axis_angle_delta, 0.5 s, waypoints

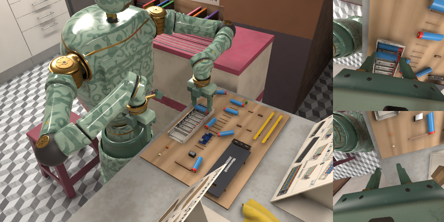R 377 -199 140, -1 0 -100, 100 -2 -1, 44. L 412 121 55, 1 0 -100, 100 -2 1, 64. Base. Camera 916 -653 851, -51 55 -66, 78 62 -8

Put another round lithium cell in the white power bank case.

right position: 0.0 0.0 0.0; rotation: 0.12 -0.89 0.43 0.7
left position: 0.1 0.0 -1.1; rotation: -0.58 0.28 -0.77 0.6; gripper: 5.3
base: 0.0 0.0 0.0
